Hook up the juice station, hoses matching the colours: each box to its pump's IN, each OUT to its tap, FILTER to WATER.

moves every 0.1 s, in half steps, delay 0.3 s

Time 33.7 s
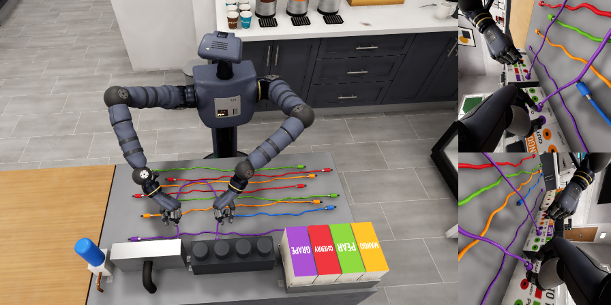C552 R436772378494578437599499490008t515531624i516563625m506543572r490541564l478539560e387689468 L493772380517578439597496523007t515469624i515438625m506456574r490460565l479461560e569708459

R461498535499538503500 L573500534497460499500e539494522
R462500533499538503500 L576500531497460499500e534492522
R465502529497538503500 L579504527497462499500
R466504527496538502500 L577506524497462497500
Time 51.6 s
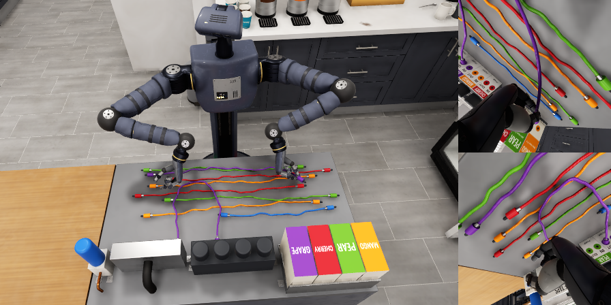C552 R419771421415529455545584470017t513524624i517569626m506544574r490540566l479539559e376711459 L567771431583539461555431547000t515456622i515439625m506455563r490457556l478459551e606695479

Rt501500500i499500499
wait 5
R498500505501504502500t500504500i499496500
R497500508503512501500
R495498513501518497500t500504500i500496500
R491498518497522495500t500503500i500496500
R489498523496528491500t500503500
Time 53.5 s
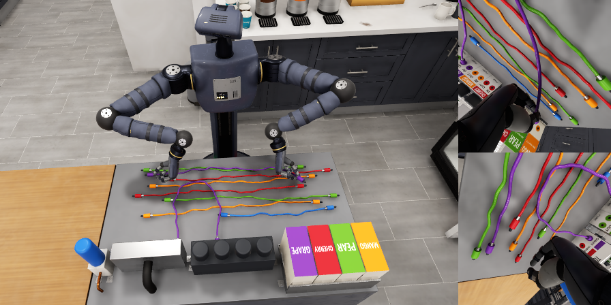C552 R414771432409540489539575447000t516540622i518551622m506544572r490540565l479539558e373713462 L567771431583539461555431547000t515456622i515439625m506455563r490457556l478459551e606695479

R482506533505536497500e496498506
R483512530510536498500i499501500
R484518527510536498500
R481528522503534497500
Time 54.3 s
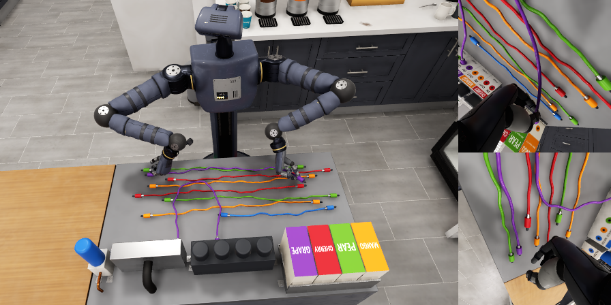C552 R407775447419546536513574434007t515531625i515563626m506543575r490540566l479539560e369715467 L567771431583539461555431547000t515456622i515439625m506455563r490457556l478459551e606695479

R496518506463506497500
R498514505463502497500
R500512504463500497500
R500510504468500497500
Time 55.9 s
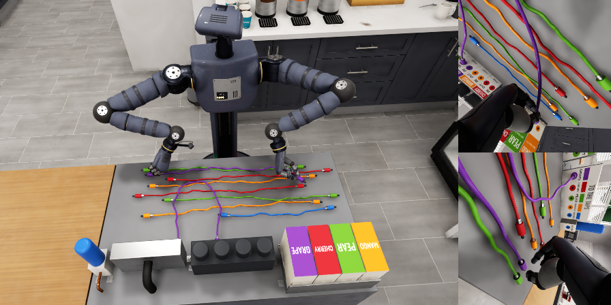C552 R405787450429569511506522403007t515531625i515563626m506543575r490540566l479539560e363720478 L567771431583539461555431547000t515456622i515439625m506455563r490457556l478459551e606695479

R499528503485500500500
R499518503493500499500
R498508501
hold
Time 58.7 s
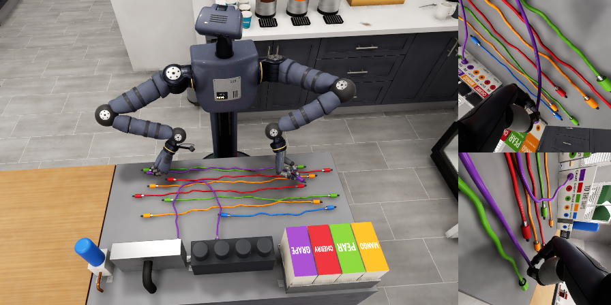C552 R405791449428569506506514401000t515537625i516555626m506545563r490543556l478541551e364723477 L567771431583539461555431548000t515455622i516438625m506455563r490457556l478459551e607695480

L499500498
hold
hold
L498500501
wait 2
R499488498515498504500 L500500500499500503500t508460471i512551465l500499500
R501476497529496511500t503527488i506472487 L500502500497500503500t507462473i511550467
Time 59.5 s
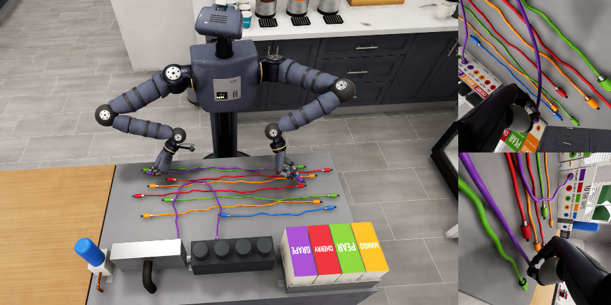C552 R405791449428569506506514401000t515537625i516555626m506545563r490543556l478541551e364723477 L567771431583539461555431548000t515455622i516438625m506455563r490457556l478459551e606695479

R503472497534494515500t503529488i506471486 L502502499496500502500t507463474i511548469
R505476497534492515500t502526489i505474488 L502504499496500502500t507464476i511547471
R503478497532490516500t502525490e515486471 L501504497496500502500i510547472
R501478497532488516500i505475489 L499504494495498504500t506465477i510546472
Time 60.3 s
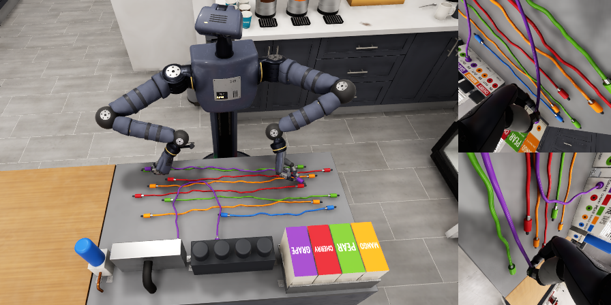C552 R406783449416550520509550414000t515537625i516555626m506545563r490543556l478541551e368720470 L567772429582541460557436551000t515456622i515438625m506455563r490457556l478458551e607697480

R508476474522474505500 L499496436492496506500i510545473
R512480459514468502500 L497494435492498506500
R516484444507464501500 L499494441493502503500e488496488
R517486433503462501500 L499494450495508503500
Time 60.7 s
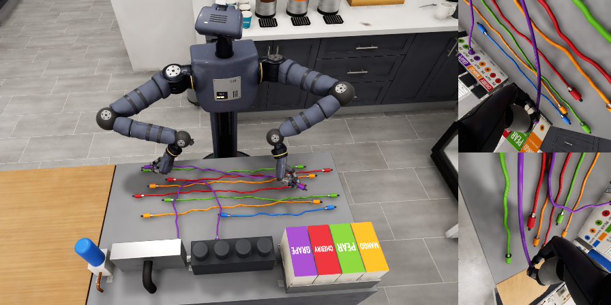C552 R407777447410540518516568428000t515537625i516555626m506545563r490543556l478541551e371718466 L566772420582541459558441556000t515456622i515438625m506455563r490457556l478458551e606698478

R520488418500462500500 L498494457495514503500
R522488410500462500500t503528488i506471487e509484487 L498496461495516503500
R523490408499462498500t504533485i507467483e510484489 L498498468496516502500
R526492409497462497500t504536482i507464480e508484490 L499498474496514502500
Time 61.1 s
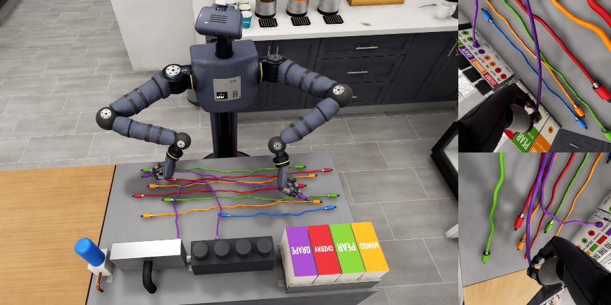C552 R410773433408538496532572439000t515537625i516555626m506545563r490543556l478541551e372715464 L566771408579541455561445557000t515456622i515439625m506455563r490457556l478458551e604698476

R527492410496462495500t505540478i509460476 L495500480496512502500
R530492411496462495500t506544475i510457472 L493500481496512502500
R533494419495464494500t506545473i510456470 L493498481499512503500
R536498430494464492500 L493502485499512503500
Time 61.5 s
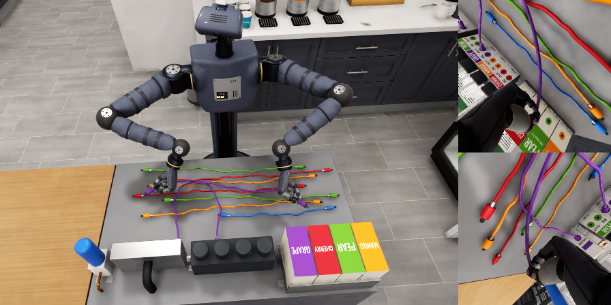C552 R416772413413538470548571449000t515537625i516554626m506545563r490543556l478541551e374711461 L565771401574541446567447552000t515456622i515439625m506455563r490457556l478458551e604698476

R541498446493464490500 L492502488500516504500
R544498458492464488500 L491500491502520504500
R550500470493464485500 L492498493503522505500
R553502482495464485500 L490500493503524507500e510488513
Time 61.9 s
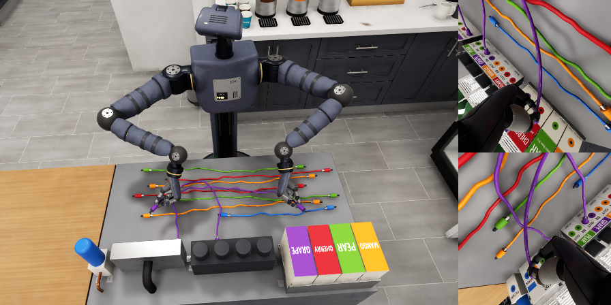C552 R424771395425541447563567461000t515538625i516555626m506545563r490543556l478541551e376711459 L563771397568541439573449546000t515456622i515439625m506455563r490457556l478458551e605699477

R559502490495464485500 L490500492504526509500
R563502493495466485500 L490500492504528509500
R564502495497466484500 L492500493506528508500e511490515
R566500496500466485500t506542476i510457473 L492500493508528507500e507490510
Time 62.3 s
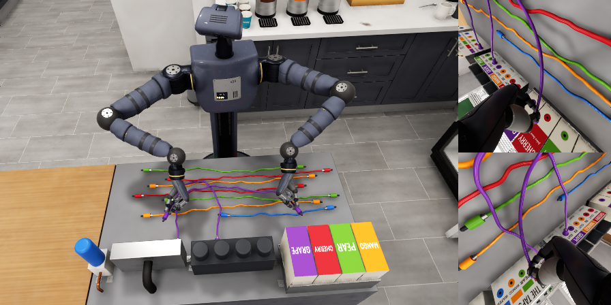C552 R436771389446544429578558477000t515538625i516555626m506545563r490543556l478541551e375711460 L561771395555545430581452532000t515456622i515439625m506455563r490457556l478458551e607698479

R571500496500464485500t504535482i508463480m500501499l500501499 L490500493509528509500e500482504
R571500496500466485500t504534483i507464481 L489500494509528509500e486466493
R558500497500474487500t503528488i506471486 L487500495508524507500e474448486
R547500498502480490500t502527489i505472487 L492498493507518506500e461442478
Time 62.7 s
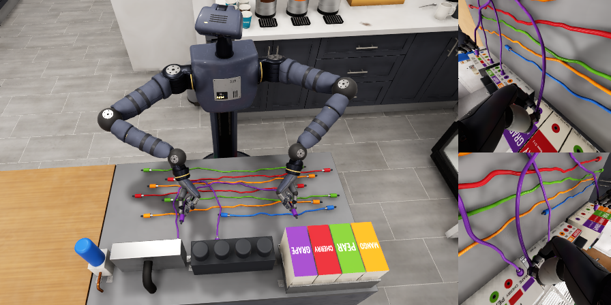C552 R451771387471548417587549497000t515538625i516555626m506545563r490543556l478542551e376712459 L558771393536552422589456512000t515456622i515439625m506455563r490457556l478458551e609696482

R540500497503484492500t502524490i505475489 L498496492505512502500e479472488
R539500498501486493500 L499496494503510503500e505510502
R556500496507492490500 L492502497508506507500
R577500495517502490500e553494458 L488506492513498509500
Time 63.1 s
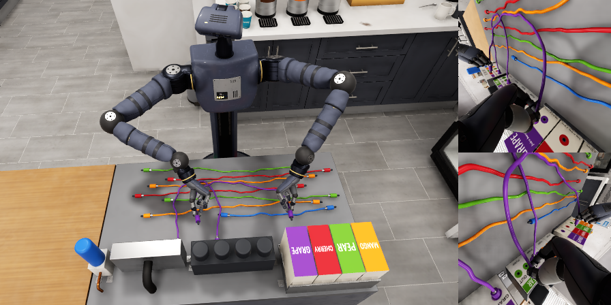C552 R464771386490550414590541514000t515537625i516555627m506546562r490543556l478542550e379712456 L556771391521557421592460496000t515456622i515439625m506455563r490457556l478458551e604687479

R582502491524512489500e568492451 L487508486513490509500e496530486
R567506487526520490500 L488510484513484509500e491524484
R554514484527524492500 L490516483516480510500e486528480
R548516480526522490500 L491518476517478512500e482530475
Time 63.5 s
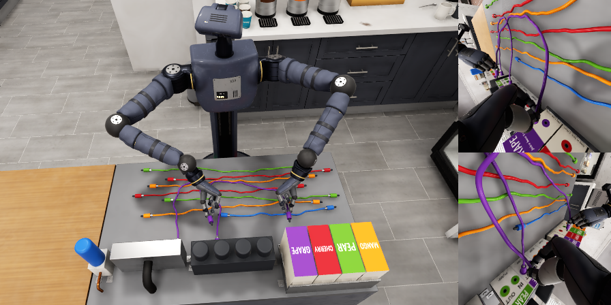C552 R477771385496557418592533519000t515537625i516555626m506546562r490543556l478542550e386712450 L554772389517563424593465492000t515456622i515439625m506455563r490457556l478458551e605691479

R538528472523518487500 L496530469516480515500
R524538460516514488500 L500538462512486516500
R511538462509508491500t502528488i505473487l501499501 L501536464509494514500
R504530470504502494500t503532486i506468484 L501526473502498510500
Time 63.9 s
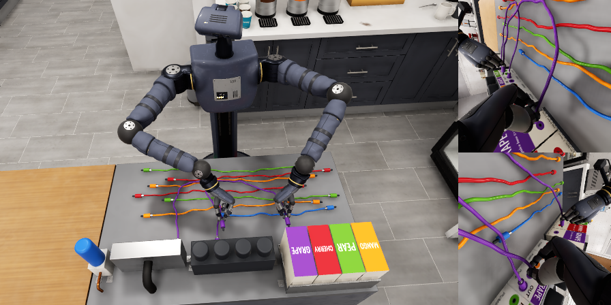C552 R488775382489573432597524510000t515537625i516555626m506546562r490543556l478542550e400712442 L552776385522573435596473503000t515456622i515439625m506455563r490457556l478458551e603697475

R501514482500500496500t504534484i507466482 L500512487
R500504496t503526489i505474488l500500499
Rt502524490i504476489 L500496500498500501500
hold
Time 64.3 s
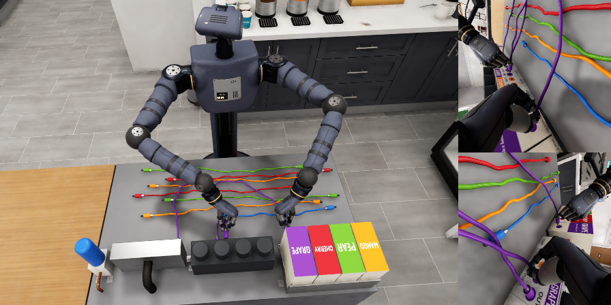C552 R491783374490578438598518506000t515537625i516555626m506546562r490543556l478542551e407716440 L552783378518578440598482506000t515456622i515439625m506455563r490457556l478458551e600708472

hold
R499498494 L501496497
R501498488 L502492495
R503496488 L501494493
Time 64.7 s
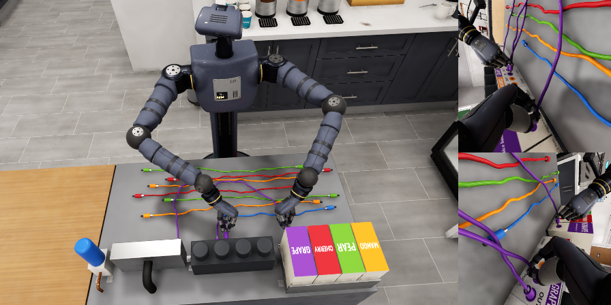C552 R491783374491578438598517506000t515537625i517555626m506546562r490543556l478542550e407717440 L552783378518577439598483506000t515456622i515439625m506455563r490457556l478458551e600709472

R502498490 L501498493
R502500490 L502500490
R502500490 L502500490
R500500491 L500502491
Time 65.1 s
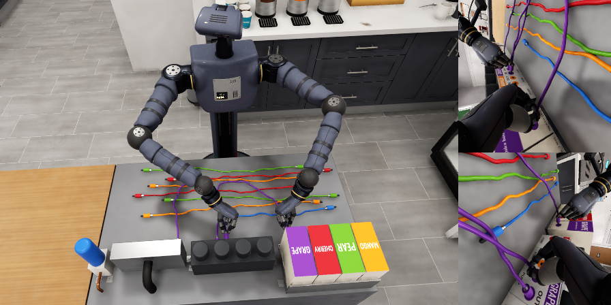C552 R491783372491578438598517506000t515537625i517555627m506546562r490543556l478542550e408717439 L553782377518578439598482506000t515456622i515439625m506455563r490457556l478458551e600710471

R500500491t502527489i504473488l501500501 L502500490
Rt503531487i505469485 L504502489
Rt503535483i506465481 L507506490
R498502492t504539480i507462478
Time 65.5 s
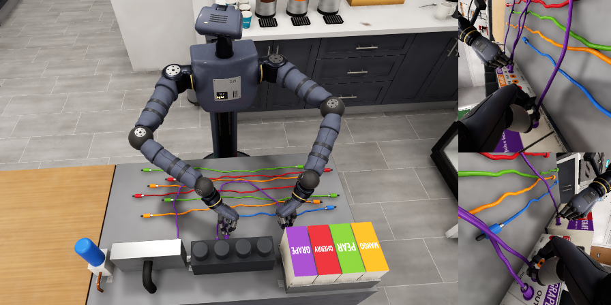C552 R491783371491578438598517506000t516537625i517555626m506546562r490543556l478542550e410717439 L553782375518577439598482506000t515456622i515439625m506455563r490457556l478458551e599711470

Rt505542477i508459474
Rt506545473i510456470
hold
L507504490
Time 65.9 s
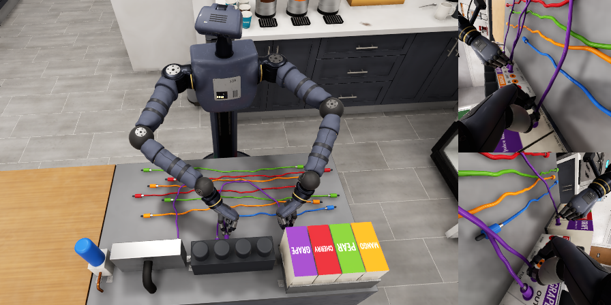C552 R492783371491578438598517506000t516537625i517555626m506546562r490544556l478542551e410717439 L553783375517578439598483506000t515456622i515439625m506455563r490457556l478458551e598712470

R498504486 L509506482
R498506477 L512508474
R496506467 L515506465
R493508461 L514504458
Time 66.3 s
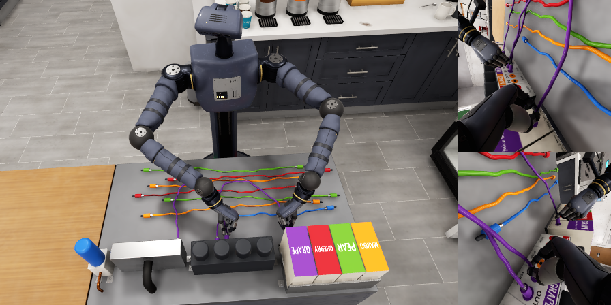C552 R492783371491578438598517507000t515538625i516555626m506546562r490544556l478542551e410717439 L554783374517578439598483506000t515456622i516439625m506455563r490457556l478458551e598712470

R491506458 L513502457
R490508454 L516504453
R490510454
hold
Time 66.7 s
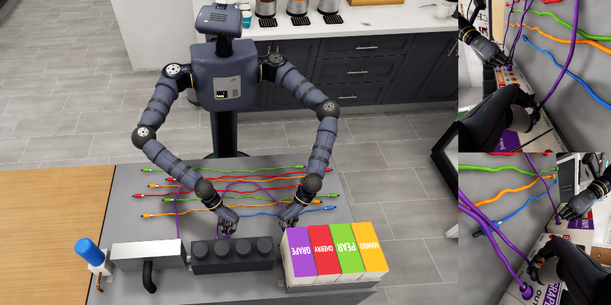C552 R492783369491578438598517507000t517539624i516556627m506546562r490544556l478542551e412719438 L555783372517578440598483505000t515456622i516438625m506455563r490457556l478458551e595716468

hold
R485508454
R480506452
R479506450
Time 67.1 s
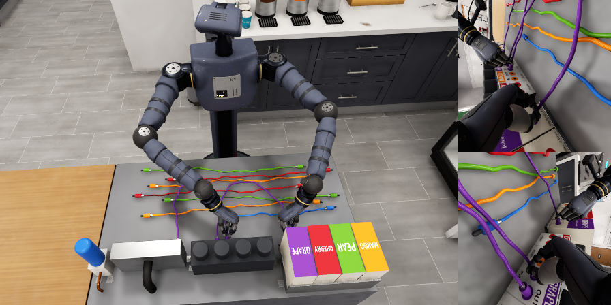C552 R492783368492578438598517508000t519540624i517557627m506546562r490544556l478542551e413719438 L555783371516578440598483504000t516456622i517438625m506455563r490457556l478458551e594717467

R485510454
L516510459
hold
hold
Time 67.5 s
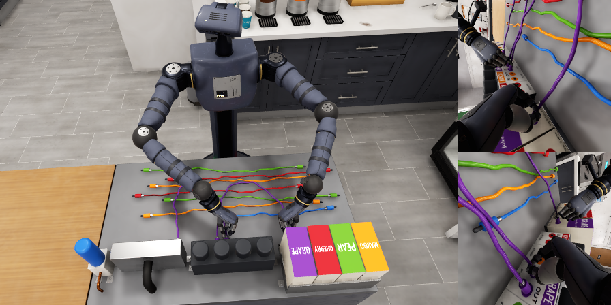C552 R491783367492578438598517509000t518541624i517558627m506546562r490544556l478542551e413719438 L555783371516578440598483504000t516456622i517438625m506455563r490457556l478458551e594717467

R490506469e497486499 L512506473e502486499
R493504485 L507504486
R496502495 L502502495
R499500503 L498500501
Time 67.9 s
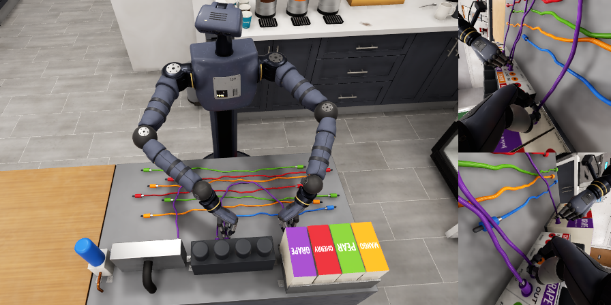C552 R491783368492578438598517509000t518541624i517558627m506546562r490544556l478542551e413720438 L555783371516578440598483504000t516456622i517438625m506455563r490457556l478458551e594717467

R499500503 L498500501
hold
R498500501
hold
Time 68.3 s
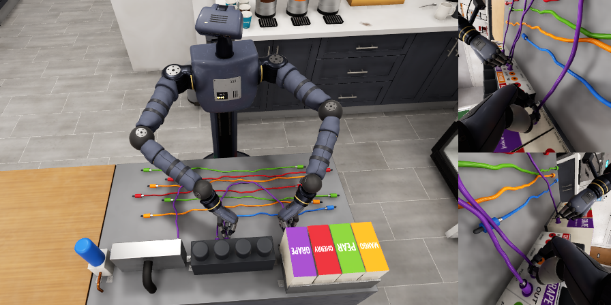C552 R491783368491578438598517507000t515542623i516558627m506546562r490544556l478542551e410717438 L555783372517578439598482506000t515456622i516439625m506455563r490457556l478458551e597713469

L498498501
Rt507532481i510455474
Rt505526487i508462481
R499502503t504519492i506469487r500500499l500501500
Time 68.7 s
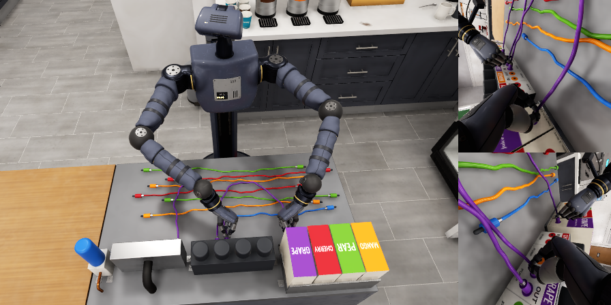C552 R491783368491577437598517506000t514545623i515559627m506546562r490544556l478542551e410717438 L555783372518578439598482506000t515456622i516439625m506455563r490457556l478458551e597713469

Rt503513495i504475491
Rt502508497i503482494m500499502r500499501l500500501
Rt502505499i502486496m500499504r500498503l501498503
Rm500499505r500498504l501498504
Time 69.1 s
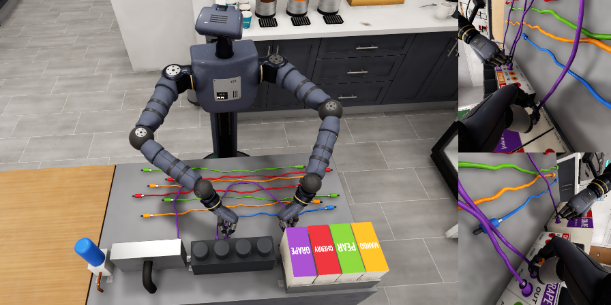C552 R491783368491577437598517506000t514543623i516558627m506546562r490544556l478542551e410717439 L555783372518577439598482506000t514456622i516439625m506455563r490457556l478458551e597713469

Rt502505498i502487496m500499504r500499504l501498502 Lt506470482i509542477m500500501l501501501
R497502503t502499499i500494498m500499505r500499504l501499502 L499500503t503485493i505527490m500499503r500501504l501502503
Rt501493500i499502498m500500506r500499505l501498503 L500498504t501505501i501507498m500503507r500502508l501502506
R495498504t501491500i499505498m500500506r500499505l501498503 L502494504t501511502i500498500m500501506r500501505l501502507
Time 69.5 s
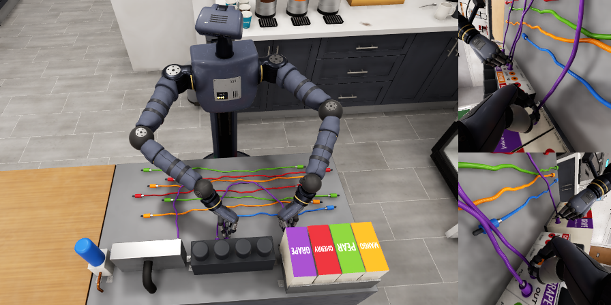C552 R491782368491577437598517506000t513541624i516557627m506544567r490541559l478540554e410717439 L555783372518577439598483506000t514456622i516439625m506455563r490457556l478458551e597713469

R496488506t502491501i500505498m500500502r500499503l500500502 L503486505t501511502
R500472509500502500500t501496500i500504499m500500501r500500502l500500501 L502474510i500498500m500500502r500500502
R501464517500508496500i500502500l500500501 L500464520499498498500t500503500i500499499m500500502l500500501
R502460532498514492500i500500501l500500501 L502460532501494497500t500499500m500500502r500500502
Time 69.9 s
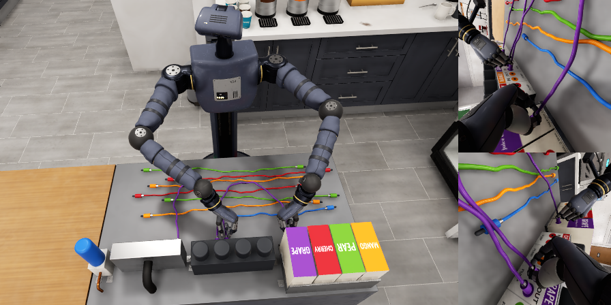C552 R490783369490578438598517506004t514534624i515561625m506544574r490540565l479538557e410717439 L554783372518578439598482506002t515464624i516439626m506457569r490459563l479461558e597713469

R500462544498522490500 L503462540500492496500i499500500m500500502r500500502e522436523
R500470548498530490500l500501501 L506468546498492496500t500499500i500500501m500500502e520436524
R501480546498534490500 L506478546499490498500m500500502r500501501e518448525
R505486540496536491500 L509486538499488498500i500501500e517468523
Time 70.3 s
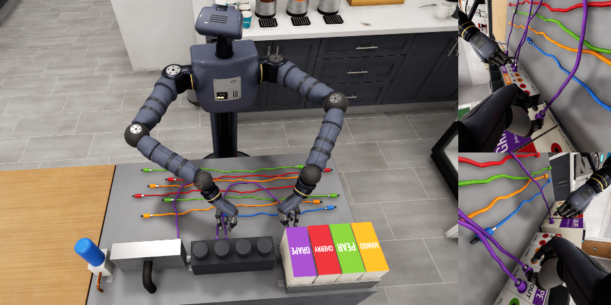C552 R491775374489578438599513499007t515531624i516563625m506544574r490540566l478538558e406714440 L555775377520577440598481509007t515469625i516437625m506456572r490459565l479461559e600706472

R506490532494536492500 L509492529499488498500e513478518
R506494528495536494500 L510494522500490500500e512484516
R506496523496536495500 L509494520500490500500e508486512
R507496521497538497500 L508496518500488500500e511492515
